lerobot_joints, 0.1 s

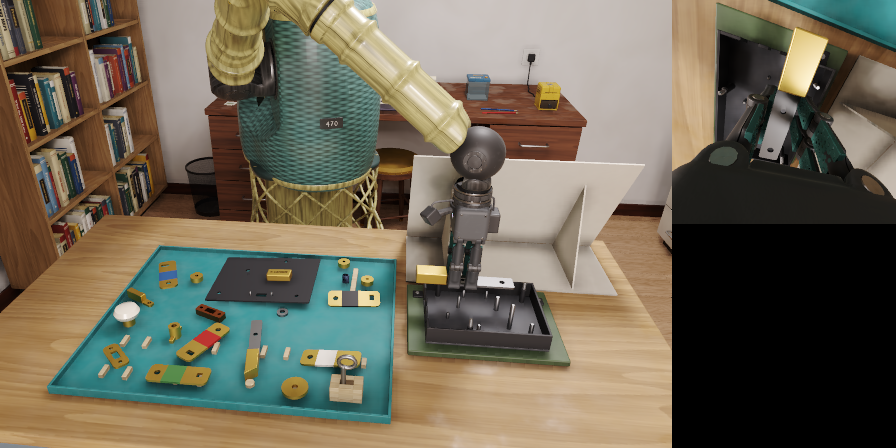R joints 125 1 41 90 136 52 167, 751 111 98, 0 0 -100, -94 34 0, 30. Torso joints 623. Base. Camera 1492 -305 641, -85 21 -48, 24 97 0
{"j1.pos": 124.7, "j2.pos": 0.7, "j3.pos": 41.1, "j4.pos": 90.1, "j5.pos": 136.0, "j6.pos": 52.2, "j7.pos": 166.8, "grip.pos": 27, "t1.pos": 623.4, "forward.pos": 0.0, "left.pos": 0.0, "turn_left.pos": 0.0}

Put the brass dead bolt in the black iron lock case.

{"j1.pos": 124.5, "j2.pos": 0.5, "j3.pos": 40.8, "j4.pos": 90.3, "j5.pos": 136.0, "j6.pos": 51.7, "j7.pos": 167.4, "grip.pos": 1, "t1.pos": 623.5, "forward.pos": 0.3, "left.pos": 0.0, "turn_left.pos": 0.0}
